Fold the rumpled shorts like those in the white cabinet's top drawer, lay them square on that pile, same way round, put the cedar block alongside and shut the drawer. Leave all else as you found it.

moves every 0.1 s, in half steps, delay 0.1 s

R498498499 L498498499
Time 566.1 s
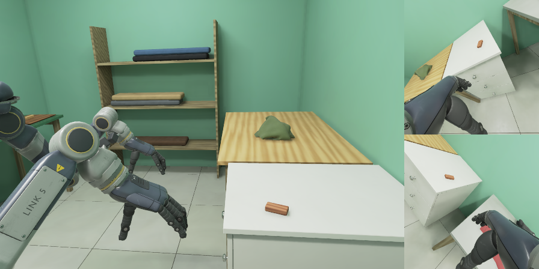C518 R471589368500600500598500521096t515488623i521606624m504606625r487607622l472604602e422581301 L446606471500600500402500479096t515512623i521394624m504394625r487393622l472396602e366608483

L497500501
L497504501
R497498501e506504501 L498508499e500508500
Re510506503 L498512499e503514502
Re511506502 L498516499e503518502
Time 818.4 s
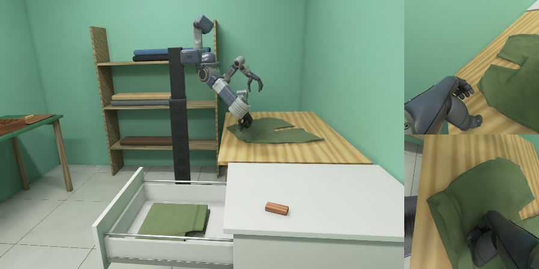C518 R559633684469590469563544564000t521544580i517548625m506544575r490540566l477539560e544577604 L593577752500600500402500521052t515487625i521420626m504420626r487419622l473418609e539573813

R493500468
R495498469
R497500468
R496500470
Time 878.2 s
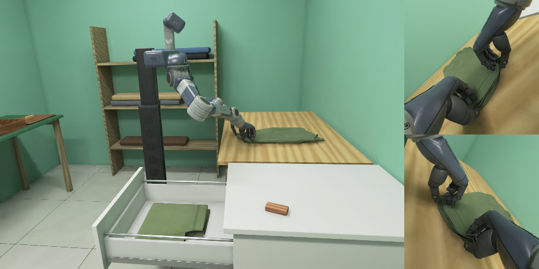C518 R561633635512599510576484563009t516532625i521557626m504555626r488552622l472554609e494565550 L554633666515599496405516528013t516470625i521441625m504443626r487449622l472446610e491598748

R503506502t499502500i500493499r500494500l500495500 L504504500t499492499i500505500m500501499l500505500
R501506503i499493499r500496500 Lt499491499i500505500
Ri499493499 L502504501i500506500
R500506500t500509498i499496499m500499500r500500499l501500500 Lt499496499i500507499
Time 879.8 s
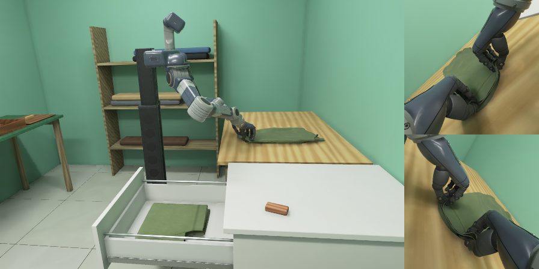C518 R562633635513599510576484563001t516537624i523552626m504553624r487548622l473549609e495566550 L555633666515599495405516528000t515460624i519446626m503446624r487452621l472450610e491598748

R495486493499502497500 L495484509i500521491
R492478493500500496500 L493478508502500497500
R492474493500500496500 L492474507502500497500m501505498
R492472493500500496500 L493472505502500497500
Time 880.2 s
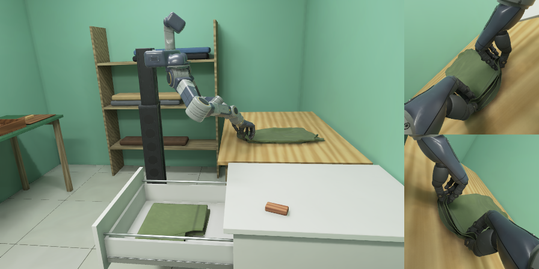C518 R561629634515598511576482563001t516537624i523553626m504553625r487548622l473549609e492565548 L554628667517598496406518528000t515459624i522445627m504447623r487452621l472450610e491598749

R492472493500500496500 L493472505501500494500
R491472495499500495500i496479491 L491472504
R491472495 L492474502502500497500
R493474496499500497500m501492496 L492478502502500497500
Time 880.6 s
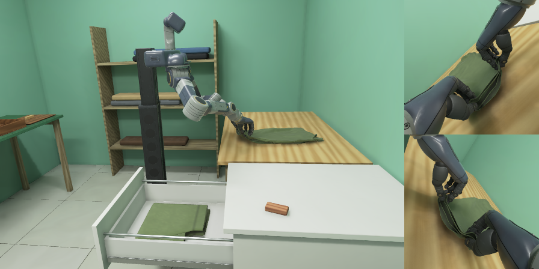C518 R559623634518598511575479563000t516538624i522553627m504553625r487548622l473549609e489563547 L552623667521598497406521528000t515458624i522444627m504446624r487452621l472450610e491598749

R493480496500500496500 L492480502502500497500
R495486497 L495484501e509496501
R495488497 L495488501501500498500e509496501
Le504498500
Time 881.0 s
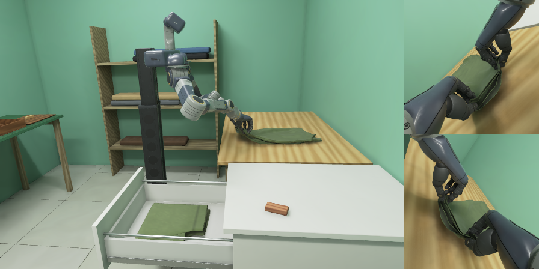C518 R558619634520597512574477563000t516538624i522553626m504553625r487548622l473549609e487563546 L551619666522597497407522529000t515458624i522444627m504446624r487452621l472450610e493597748

L498498503501498498500
hold
hold
hold
R501492498 L499492502
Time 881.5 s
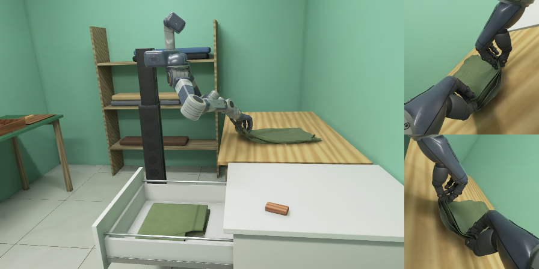C518 R558619634520597512575477563000t516538624i522553626m504553625r487548622l473549609e487562546 L551619666523597498407523528000t515458624i522444627m504446624r487452621l472450610e493597748

R500484500 L499486502499500502500
R500476500499500502500 L499478502
R499470502498500503500 L502470501500500504500
R501462503498502503500 L502460501500500504500
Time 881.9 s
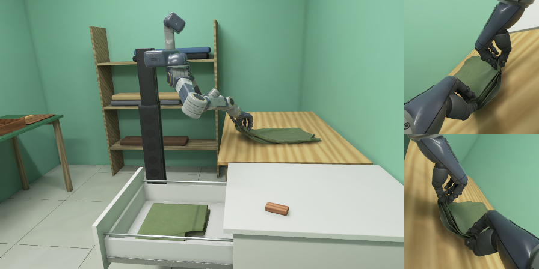C518 R558615634519598511575479563000t516538624i522553626m504553625r487548622l473549609e489559545 L551615666521598497406521528000t515459624i522445627m504446624r487452621l472450610e495597747

R502454504498500503500 L504454500500500504500
R504452505499500506500t503532485e532442497 L506454501499500506500e539480493
R505452503498500508500 L508454502498500508500e541476494
R509454505498500508500 L511454504498500508500e539476493
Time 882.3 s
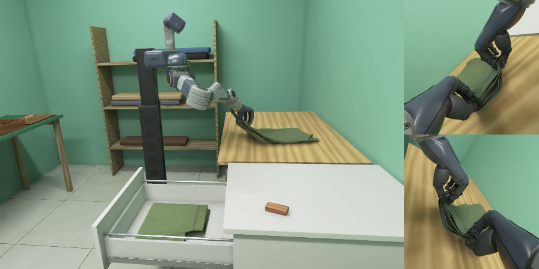C518 R559605634514598510576483563000t516538624i521553626m504553625r487548622l473549609e495548544 L553605666517599496405517528000t515459624i522445627m504446624r487452621l472450610e503593745

R515456506498500508500 L514454504499500509500e539474493
R520456505497500510500 L518456506499500509500e537472492
R522456506498500508500 L522458506498500508500e535472495
R524460507499500506500 L524462507498500508500
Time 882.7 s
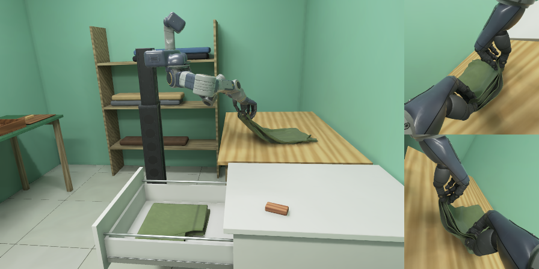C518 R564596635508599508577489563000t516538624i521553626m504553625r487548622l473549609e501536547 L557596667510599495404511527000t515459624i522445627m504446624r487452621l472450610e511587743

R526462508499500506500 L526464508498500508500
R530466508499500506500 L530466508499500506500
R534470508499500506500 L534470508499500506500
R537474508499500506500 L538474510499500506500
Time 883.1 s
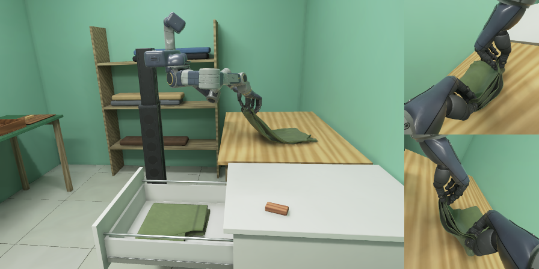C518 R570589637503600507577493563000t516538624i521553626m504553625r487548622l473549609e507531550 L564589668504600494404506527000t515459624i522445627m504446624r487452621l472450610e517581742

R539478509499500506500 L539478509497500505500
R534482508499500506500 L534484508498500503500
R527486509e526492522 L527488509500500504500
R519492507499500502500 L519492507
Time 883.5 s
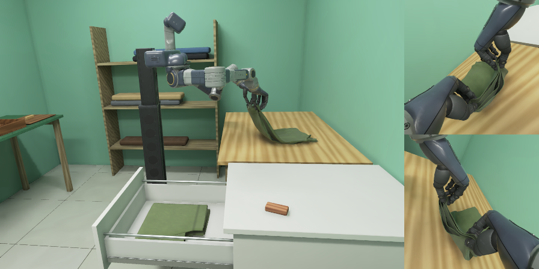C518 R578585638498600507578497563000t516538624i521553626m504553625r487548622l473549609e512531554 L571586670501600493404503527000t515459624i522445627m504446624r487452621l472450610e520578742

R514494504 L513494505
L507496504
L502498501
hold
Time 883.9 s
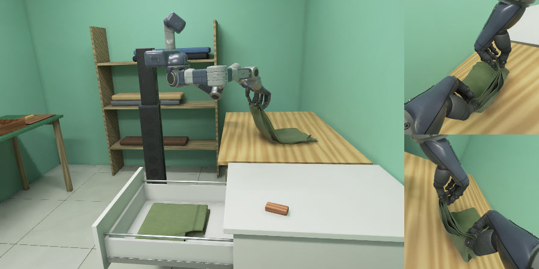C518 R580584639498600506577498563000t516538624i521553626m504553625r487548622l473549609e515530556 L574585670500600493404502528000t515459624i522445627m504446624r487452621l472450610e521576742

hold
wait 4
B502500500
R497498501499500502500 B508499502
B518499505
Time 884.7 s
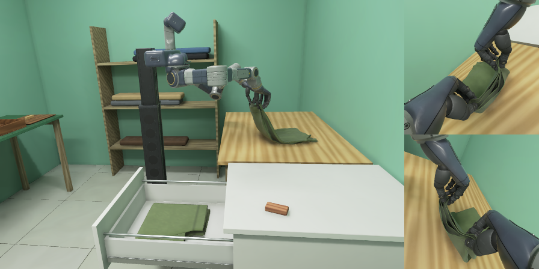C518 R581584639498600506577498563000t516538624i521553626m504553625r487548622l473549609e515530556 L574585670500600493404502527000t515459624i522445627m504446624r487452621l472450610e521576742

B529498507
L505502503499500502500 B538497509
B545496511
L500500500 B548496512
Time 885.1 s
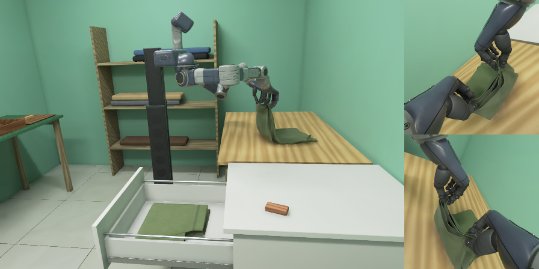C518 R598585642497600506576498565000t516538624i521553626m504553625r487547622l473549609e535530558 L591585674500600492403502525000t515459624i522445627m504446624r487452621l472450610e536576743

B549497512
B547497511
B543497510
B537497509
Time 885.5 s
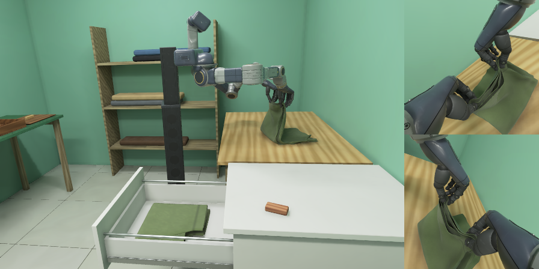C518 R620585647496600506573499568000t516538624i521553626m504553625r487547622l473549609e559530560 L611585678500600492402502521000t515459624i522445627m504446624r487452621l472450610e553576746

B528498507
B518498505
hold
hold
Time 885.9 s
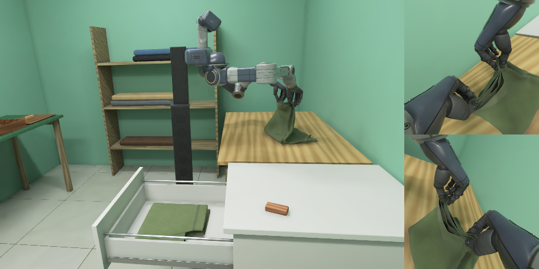C518 R629585649496600506572499569000t516538624i521553626m504553625r487547622l473549609e569530561 L620585680500600492402501520000t515459624i522445627m504446624r487452621l472450610e561576747

hold
hold
hold
R503502502500500500500
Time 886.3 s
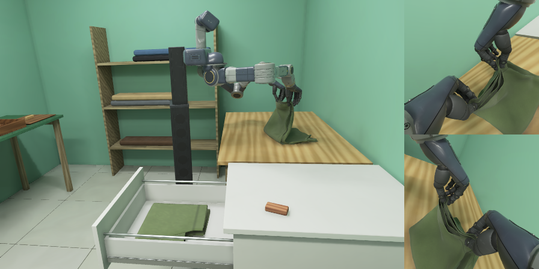C518 R627584649497600506572498569000t516538624i521553626m504553625r487547622l473549609e569530561 L619584680500600492402502520000t515459624i522445627m504446624r487452621l472450610e560576747

hold
hold
hold
R497498501
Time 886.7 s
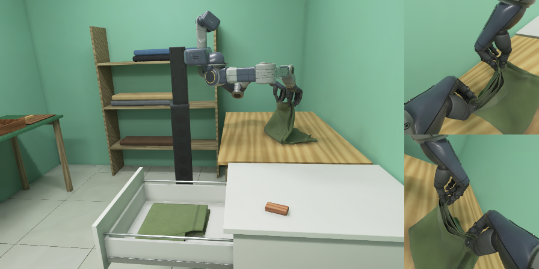C518 R628584649497600506572498569000t516538624i521553626m504553625r487547622l473549609e569530561 L619585680500600492402502520000t515459624i522445627m504446624r487452621l472450610e561576747

hold
hold
R497502501 L497504501
R497516501e502520501 L497516501e500518500
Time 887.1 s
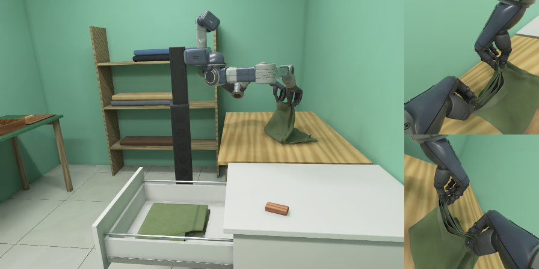C518 R628585649497600506572498569000t516538624i521553626m504553625r487547622l473549609e569530561 L619585680500600492402502520000t515459624i522445627m504446624r487452621l472450610e560577747

R497532501e502536501 L497532501e502534501
R497542501e502546501 L497542501e500544500
R499542502e502544501 L499544502e498544499
R497538501e502540501 L497538501e500540500
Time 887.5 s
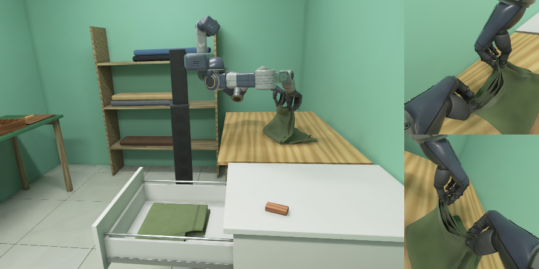C518 R628592649497600506572498569000t516538624i521553626m504553625r487547622l473549609e569536561 L619593680500600492402502520000t515459624i522445627m504446624r487452621l472450610e560583747

R497524501e502530501 L497524501e504528500
hold
R497498501
hold
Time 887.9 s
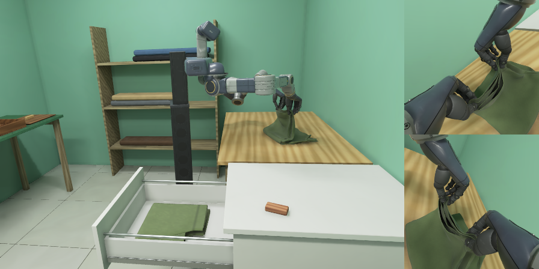C518 R628597649497600506572498569000t516538624i521553626m504553625r487547622l473549609e569542561 L619597680500600492402502520000t515459624i522445627m504446624r487452621l472450610e561589747

hold
hold
R503502502 L505502503
R511504504499502502500 L511504504499502502500
R518508506499504502500 L519506507499504502500
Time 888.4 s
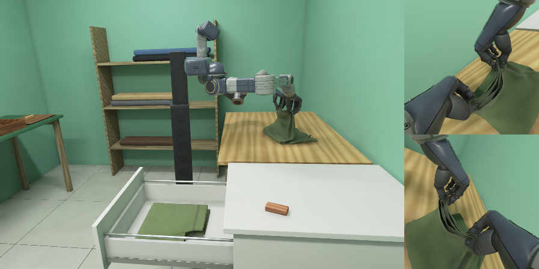C518 R629597649497600506572498569000t516538624i521553626m504553625r487547622l473549609e570543562 L620598680500600492402501520000t515459624i522445627m504446624r487452621l472450610e561589747

R525512505500506504500 L528508507499504502500
R533516507500506504500 L534514508500506504500
R536520509500506504500 L539516509500508504500
R539522509500506504500 L541518510498506503500
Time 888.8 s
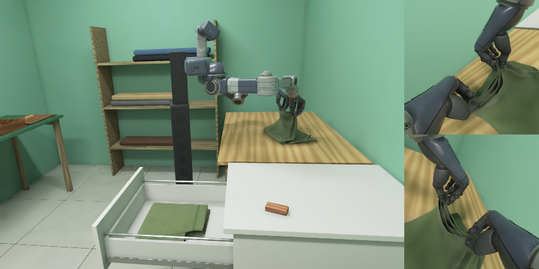C518 R635601650493600506575501566000t516538624i521553626m504553625r487547622l473549609e574546567 L627600681496600492403498524000t515459624i522445627m504446624r487452621l472450610e562588746

R539522509498506503500e525510533 L541520512499506502500
R536522509498504503500e527510534 L540522511498504503500
R536524509500502504500e522518534 L539524509498502503500
R535526507499500506500 L537526508500500504500
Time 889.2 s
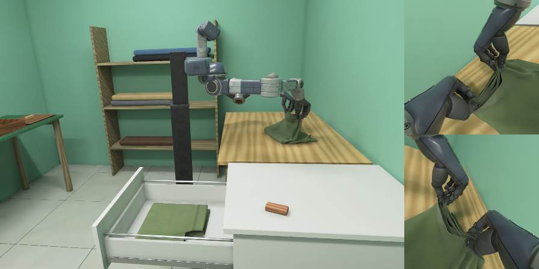C518 R644606652490599505577505563000t516538624i521553626m504553625r487547622l473549609e579549574 L637605683493599491404496528000t515459624i522445627m504446624r487452621l472450610e564586744

R535528507497500505500 L536528509499500506500
R534526508498500503500 L536528509499500506500
R534528508500500504500 L536530509500500504500
R534528508500500504500 L534530508498500503500
